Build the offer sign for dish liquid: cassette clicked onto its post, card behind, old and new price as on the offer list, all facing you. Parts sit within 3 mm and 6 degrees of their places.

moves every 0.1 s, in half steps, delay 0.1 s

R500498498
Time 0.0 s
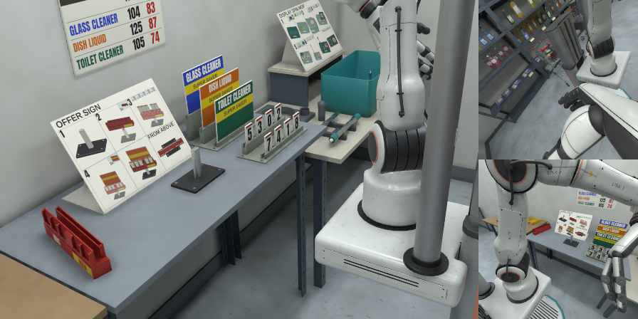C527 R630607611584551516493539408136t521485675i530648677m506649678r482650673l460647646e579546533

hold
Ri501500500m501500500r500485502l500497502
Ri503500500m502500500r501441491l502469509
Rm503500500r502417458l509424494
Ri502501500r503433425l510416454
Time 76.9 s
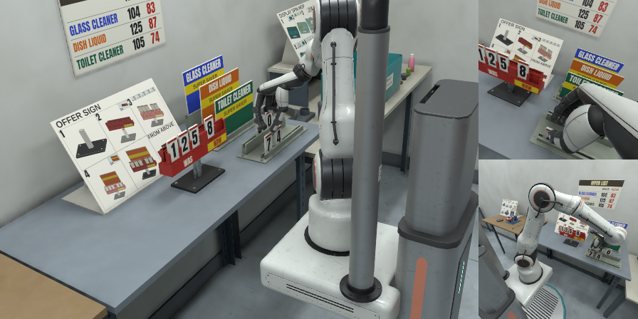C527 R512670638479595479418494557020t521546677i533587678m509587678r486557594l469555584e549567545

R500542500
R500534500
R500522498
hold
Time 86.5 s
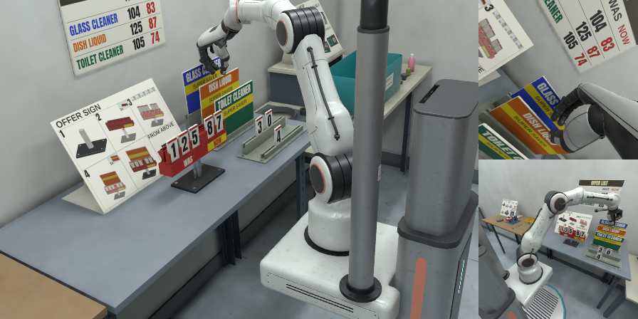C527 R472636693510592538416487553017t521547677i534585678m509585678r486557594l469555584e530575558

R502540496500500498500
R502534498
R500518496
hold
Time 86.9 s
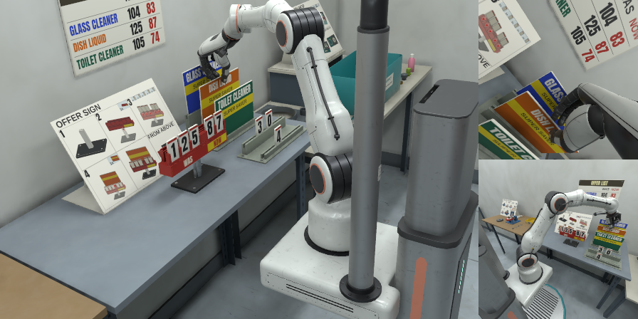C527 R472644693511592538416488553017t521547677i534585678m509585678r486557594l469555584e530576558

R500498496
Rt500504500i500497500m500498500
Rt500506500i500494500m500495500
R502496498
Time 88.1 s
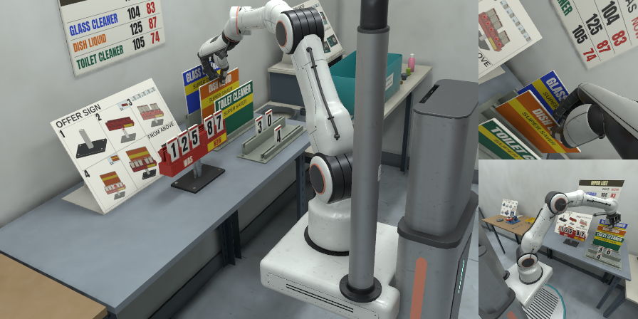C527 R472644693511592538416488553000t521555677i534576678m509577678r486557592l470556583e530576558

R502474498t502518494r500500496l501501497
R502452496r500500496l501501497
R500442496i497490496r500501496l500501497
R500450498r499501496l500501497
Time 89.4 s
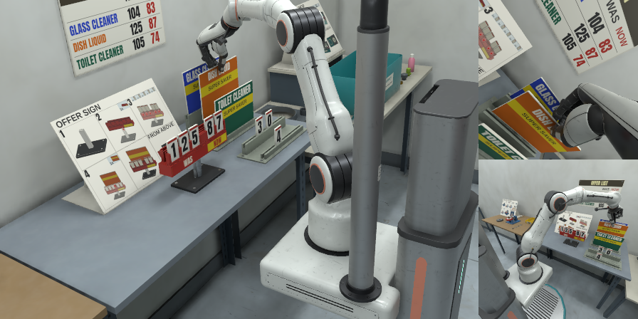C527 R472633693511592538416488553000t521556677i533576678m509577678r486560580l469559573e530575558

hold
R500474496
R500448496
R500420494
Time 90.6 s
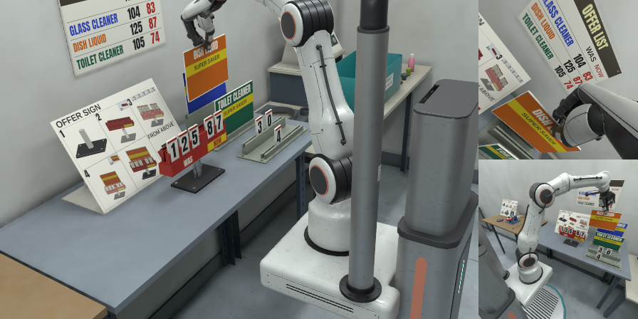C527 R462607666511592539416487553000t521556677i533576678m509577678r486561579l469559572e534565537

R475498400
R479498398496500500500
R483498399494500500500
R485496399492500499500
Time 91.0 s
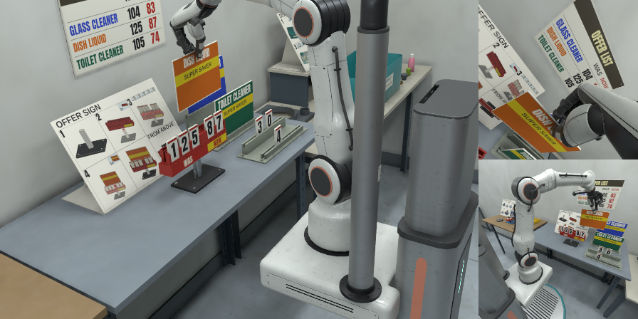C527 R457607646511592538416488553000t521556677i533576678m509577678r486561579l469559572e538562525

R487498399492502499500
R487498399
R487500399494500500500
R487506401492500499500
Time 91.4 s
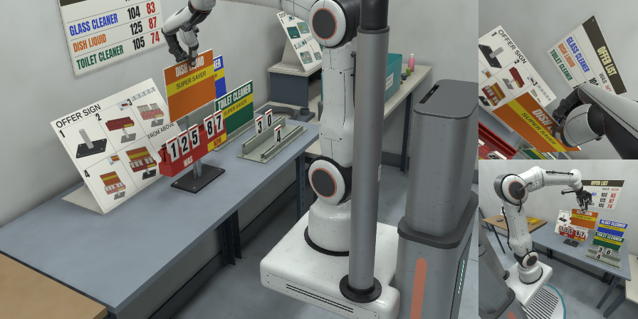C527 R453607621511593535417489554000t521556677i533576678m509577678r486561579l469559572e548560511

R488514413
R488526441
R492534469496500500500
R497524490
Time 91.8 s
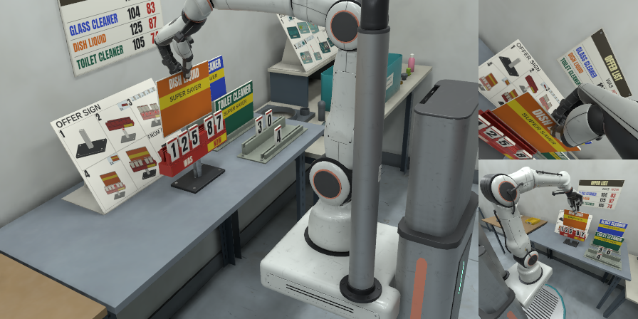C527 R451612607511594533417490555000t521556677i533576678m509577678r486561579l469559572e553561507

hold
hold
hold
hold
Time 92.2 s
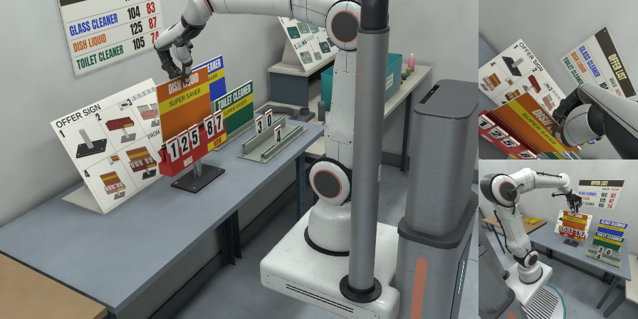C527 R450614607511594532417491555000t521556677i533576678m509577678r486561579l469559572e553561507

hold
R502500502
hold
hold
hold
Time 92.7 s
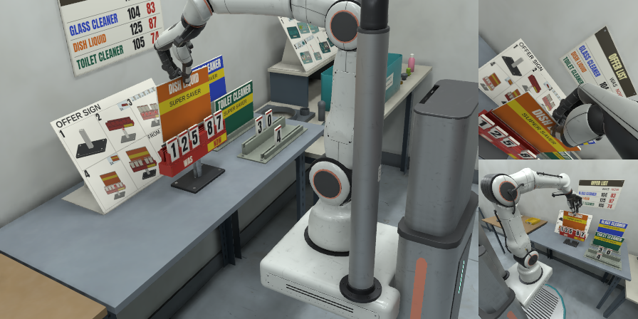C527 R450614607511594532417491555000t521556677i533576678m509577678r486561579l469559572e553561507

R502502500
R502506500
R500508500500500502500
R500508500
R500510500
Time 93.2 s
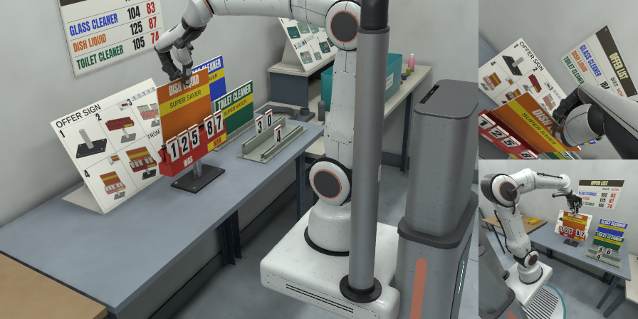C527 R450616607510594532417491555000t521556677i533576678m509577678r486561579l469559572e553561507

R498508502
R496504504
R496502504
R498506502502502502500
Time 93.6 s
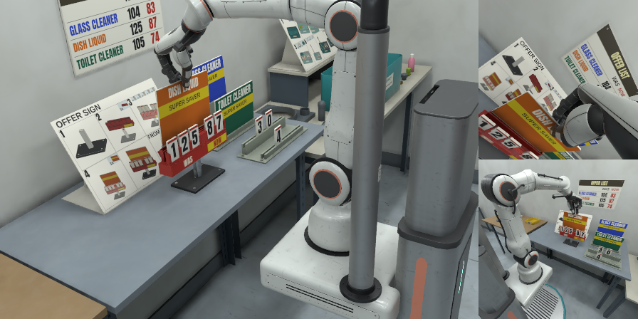C527 R450617608510594532417491555000t521556677i533576678m509577678r486561579l469559572e552561507

R500508502
R504506502t502517494i498491497m499492496
R506504506
R506502506500502500500
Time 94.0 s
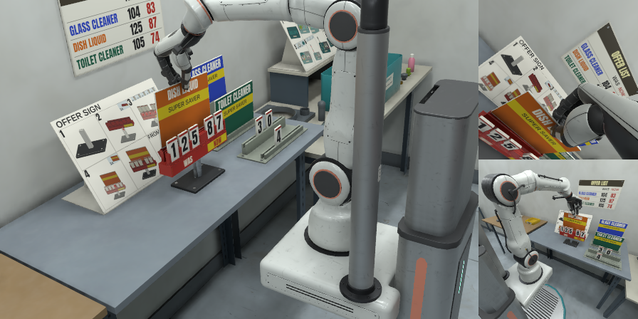C527 R449619608510594532417490556000t521556677i533576678m508577678r486561579l469559572e552561508

R504504504
R502506500
R500508498502500498500
R500508496
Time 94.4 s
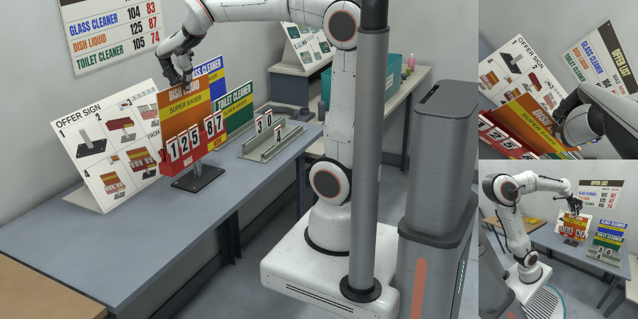C527 R450620609510594532418490556000t520556677i533575678m508577678r486561579l469559572e552561508

R500508494502500498500
R500508494502500498500
R498506494504500498500
R498508494
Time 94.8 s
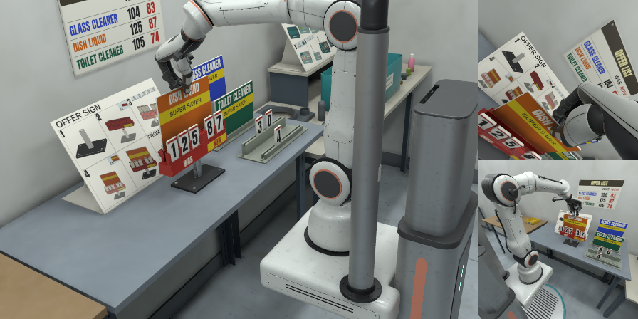C527 R450623608512593534418490556000t521556677i533576678m508577678r486561579l469559572e552561508

R498508494502500498500
R498504496
R500500498
hold
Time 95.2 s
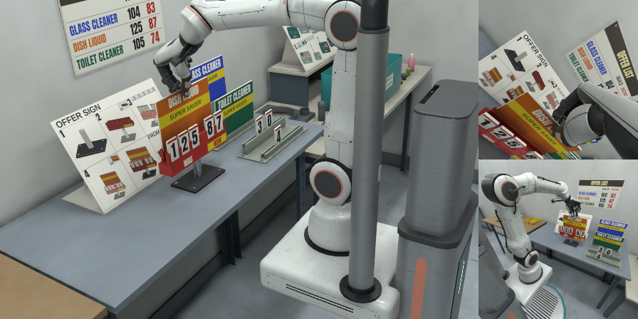C527 R449624607513593535418490556000t521556677i533576678m508577678r486561579l469559572e553561508

hold
R500508500
R498516502
R498518502500500498500
R500514500t502513496i499493498m500494497
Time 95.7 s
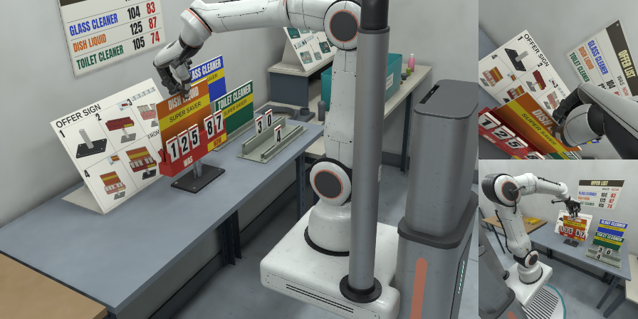C527 R449626607513593535418490556000t520556677i533575678m508577678r486561579l469559572e552561508

Rt501504499i500498499m500498499
Rt500499500i500501500m500501500
Rt500499500i499502500m500501500
Rt500499500i499502500m500502500
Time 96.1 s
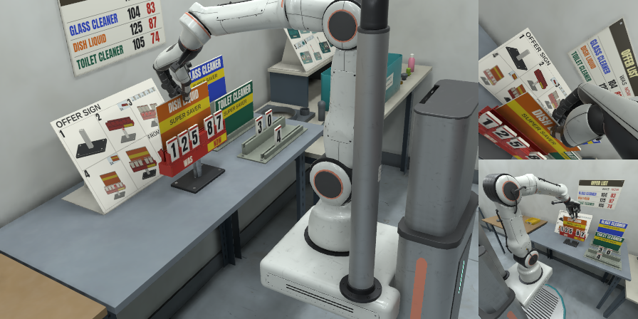C527 R448628607514593535418491556001t520555677i534576679m508578678r486561579l469559572e552561509

Rt500498500i500502500m500502500
Rt500495500i500507500m500506500r500499502l500499502
Rt501495500r500500505
Rm500503500r500499506l501498507
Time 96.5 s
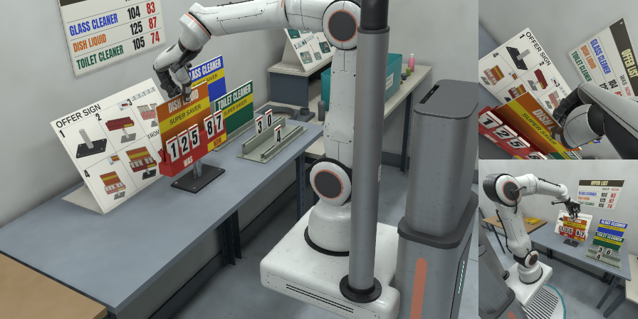C527 R448628607514593535418491556007t520552677i533580679m508581678r486561580l469559572e552561508

Rr500499504l501499505
R500496500t500498500i501501500m501501500r500496506l502497505
R500478500t500495500i501505500m501505500r500497505l501498504
R502456500r500498505l501499504
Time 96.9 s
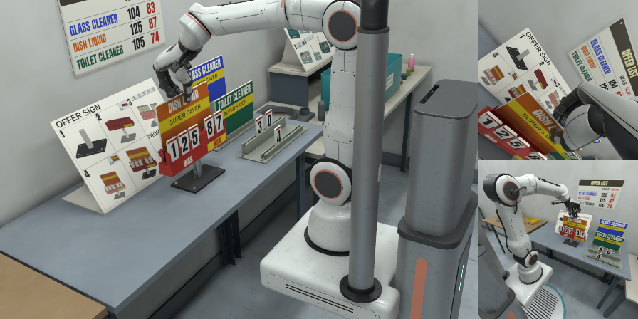C527 R448627607514593535418491556016t521548677i534585679m509585678r486558588l470555580e552561509

R508432495m500503500
R519420489r500500503l500500502
R540426475t500494500i500506500m500506500l500501502
R561444462t500488500i500511499m500511500
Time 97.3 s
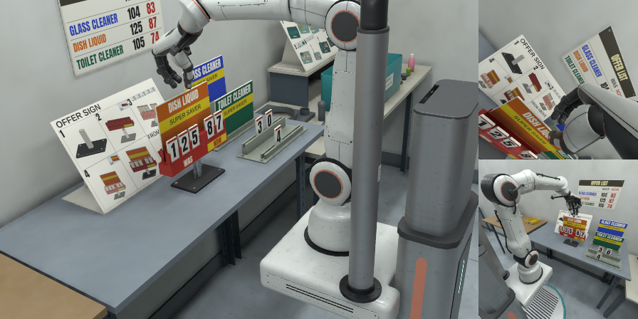C527 R450615606513593535418491556024t521544677i534589679m509589678r486557592l470555583e554561507

R571456455t500488500i500511499m500511500
R571468455
R557478464
R540484475
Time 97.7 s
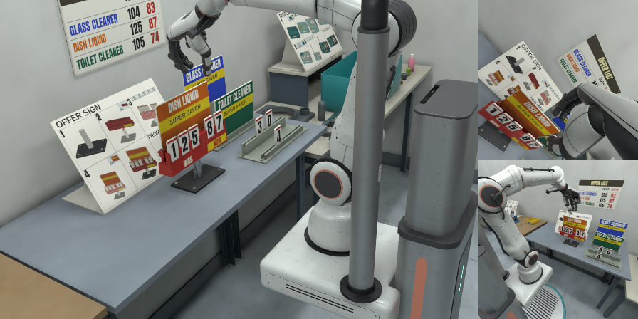C527 R465604596513592536418489556049t521531677i534602678m509601678r486557594l470556585e569564495

R519494487
R506498496
hold
hold
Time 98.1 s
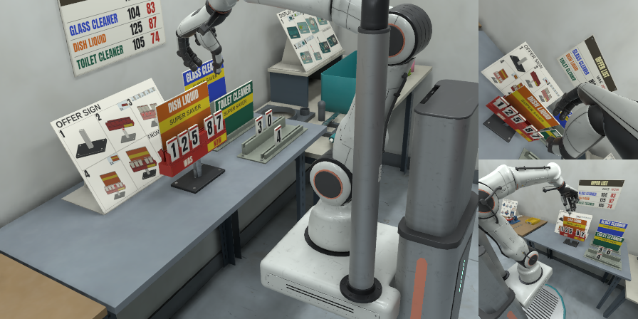C527 R469603593513593535418490556049t521531677i534602678m509602678r486557594l470556585e570565494

hold
hold
hold
hold
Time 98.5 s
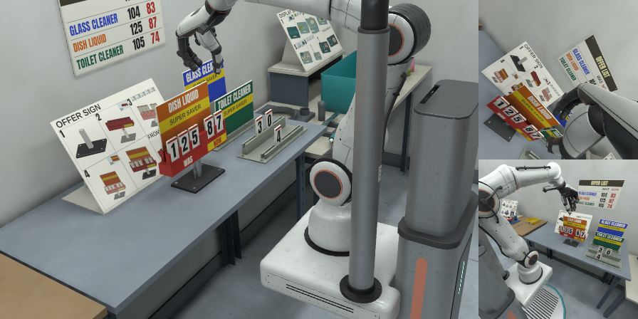C527 R469603593514593535418491556049t521531677i534602678m509602678r486557594l470556585e570565494

hold
hold
hold
hold
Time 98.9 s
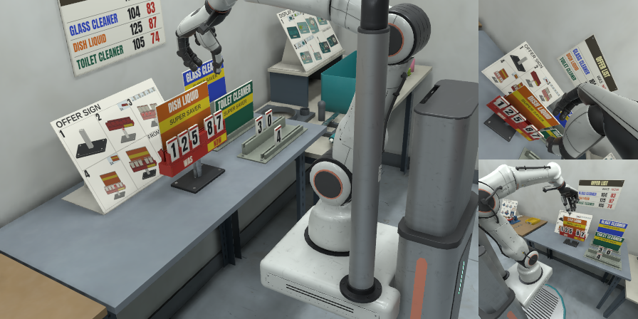C527 R469603593514593535418491556049t521531677i534602678m509602678r486557594l470556585e570565494

hold
hold
hold
hold
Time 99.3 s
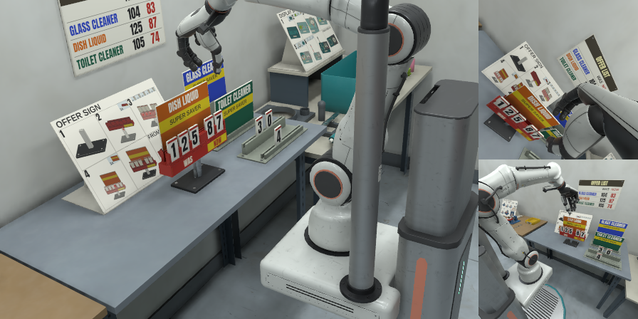C527 R469603593514593535418491556049t521531677i534602678m509602678r486557594l470556585e570565494

done
